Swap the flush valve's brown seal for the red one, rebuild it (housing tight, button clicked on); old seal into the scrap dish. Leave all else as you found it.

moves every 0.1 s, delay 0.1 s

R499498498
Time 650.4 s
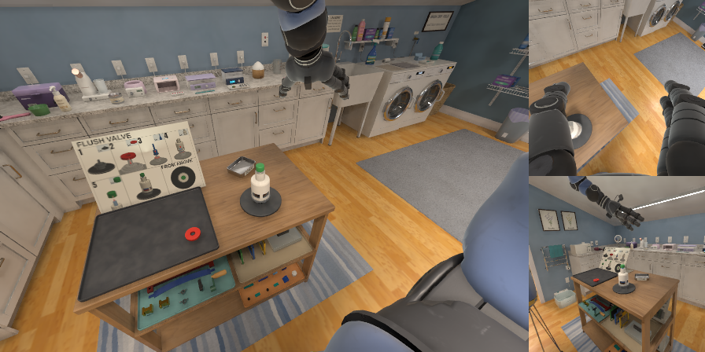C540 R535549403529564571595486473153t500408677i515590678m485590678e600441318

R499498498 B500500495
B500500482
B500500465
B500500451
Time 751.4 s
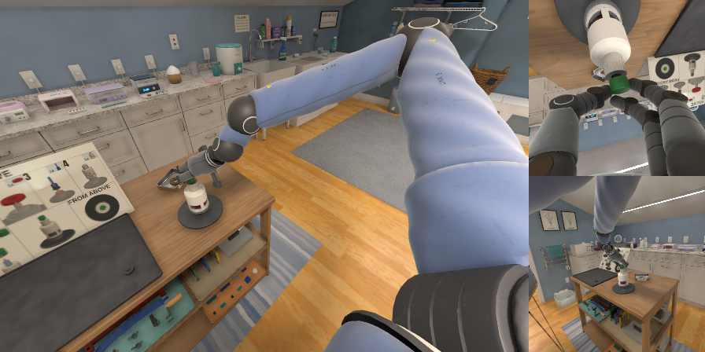C540 R435613386436566540431474432008t500482675i515527679m485499670e587520386

R499496498t500497500i500501500m500506502
Rt500496500i500502500m500506501
R499498498t500496499i500504499m500506500
Rt500488501i500509499m500521504
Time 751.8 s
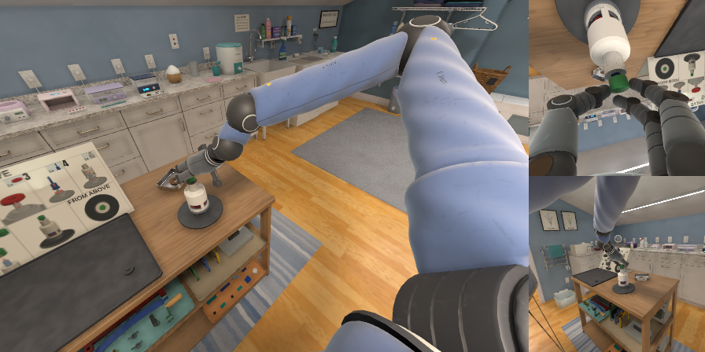C540 R435612385436566540431474432016t500478675i515529679m485504672e587519385

Ri500505499m500522505
Ri500501499m500520504
R500497498i500497500m500511503
R502490497
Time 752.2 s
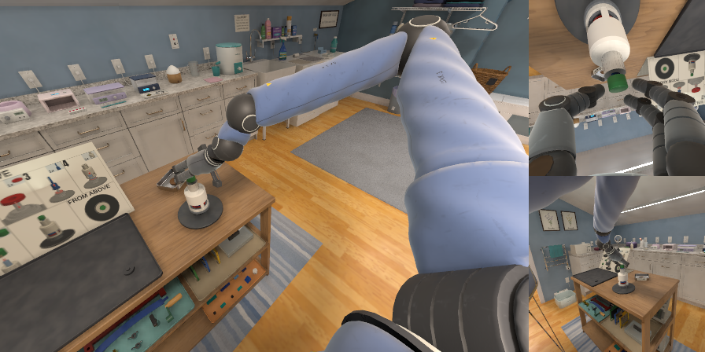C540 R435612385436566540431475432040t500467676i515535678m485526676e587519385

R503482496t500494500i500505500m500509501
R504477496t500486500i500513500m500515500
R505473495e511484491
R507466494m500509500e514478488
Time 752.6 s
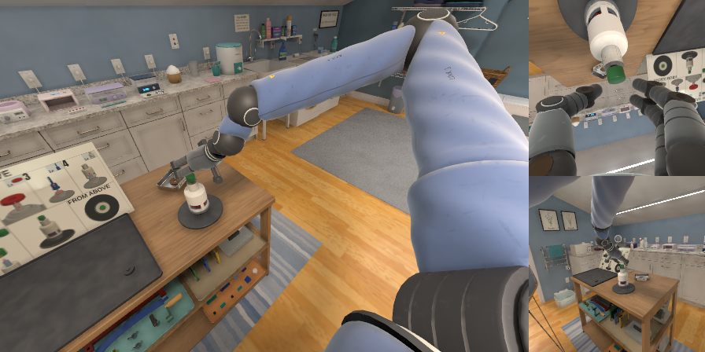C540 R436606384436566540431474432054t500461676i515537678m485537678e589516383

R508459493e516477486
R508455493e518476485
R508457493
R506465494
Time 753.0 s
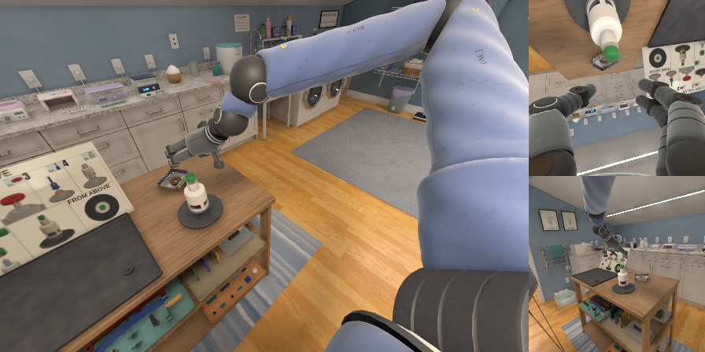C540 R440590382436566540431474432070t500453676i515545678m485545678e595505378

R504477496
R501489498
hold
R499499499
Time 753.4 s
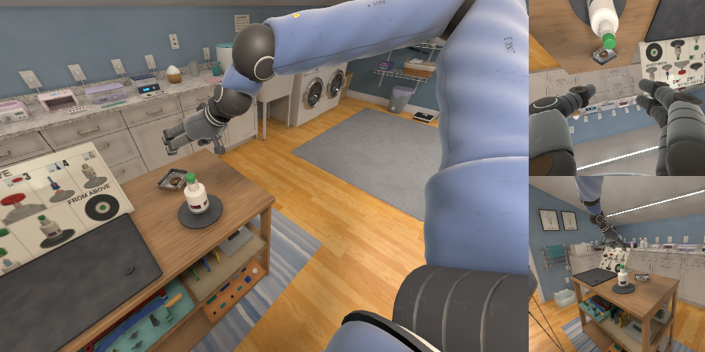C540 R442580381436566540431475432070t500453676i515545678m485545678e598499374

hold
hold
hold
hold
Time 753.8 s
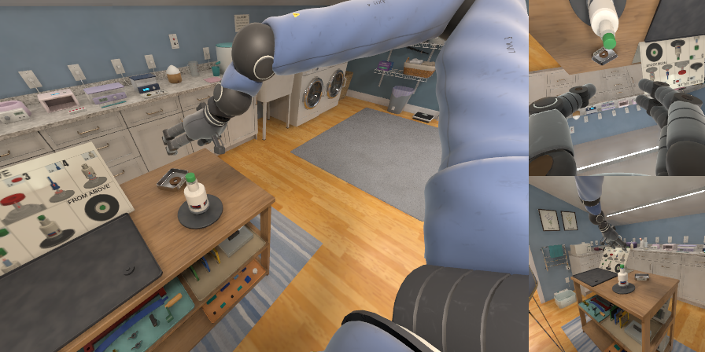C540 R442580381437566540431475432070t500453676i515545678m485545678e598499374

hold
hold
hold
hold
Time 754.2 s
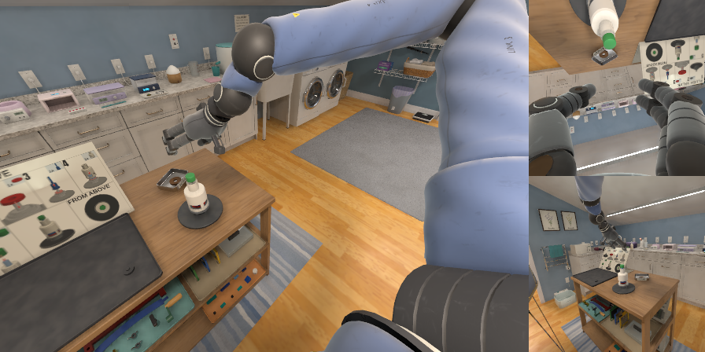C540 R442580381437566540431475432070t500453676i515545678m485545678e598499374

done
